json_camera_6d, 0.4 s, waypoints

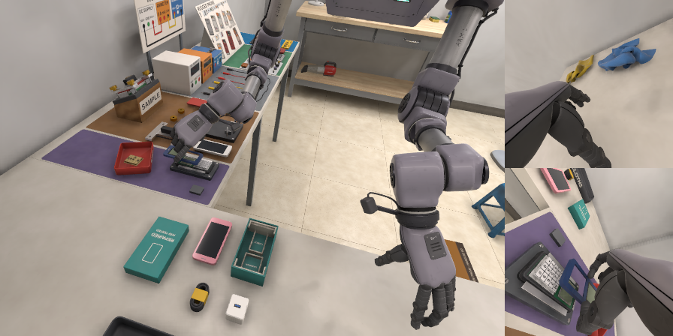R -217 -44 840, -58 52 62, -39 50 -78, 27, tips 14 18 109, 23 75 110, 5 45 63, -12 43 56, -28 41 51. L 275 227 519, -8 76 65, -29 -64 71, 96, tips 15 12 123, 26 -105 124, 5 -106 125, -16 -106 122, -40 -102 103. Base. Camera 585, 8 -75 -65
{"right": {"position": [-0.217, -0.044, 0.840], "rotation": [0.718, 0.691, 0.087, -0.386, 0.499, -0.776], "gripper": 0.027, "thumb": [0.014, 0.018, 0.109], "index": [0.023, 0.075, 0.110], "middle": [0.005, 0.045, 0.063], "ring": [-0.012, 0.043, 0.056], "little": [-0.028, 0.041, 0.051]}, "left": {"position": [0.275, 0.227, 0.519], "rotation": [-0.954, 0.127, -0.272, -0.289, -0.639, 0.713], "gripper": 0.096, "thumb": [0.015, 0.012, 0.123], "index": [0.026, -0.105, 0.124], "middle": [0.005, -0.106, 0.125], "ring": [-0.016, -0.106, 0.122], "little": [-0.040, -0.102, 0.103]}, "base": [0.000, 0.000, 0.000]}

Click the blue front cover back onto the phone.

{"right": {"position": [-0.185, -0.032, 0.850], "rotation": [0.730, 0.677, 0.096, -0.365, 0.505, -0.782], "gripper": 0.011, "thumb": [0.016, 0.029, 0.106], "index": [0.022, 0.063, 0.106], "middle": [0.005, 0.045, 0.063], "ring": [-0.012, 0.043, 0.056], "little": [-0.027, 0.040, 0.051]}, "left": {"position": [0.275, 0.227, 0.519], "rotation": [-0.954, 0.126, -0.273, -0.289, -0.639, 0.713], "gripper": 0.096, "thumb": [0.015, 0.012, 0.123], "index": [0.026, -0.105, 0.124], "middle": [0.005, -0.106, 0.125], "ring": [-0.016, -0.106, 0.122], "little": [-0.040, -0.102, 0.103]}, "base": [0.000, 0.000, 0.000]}
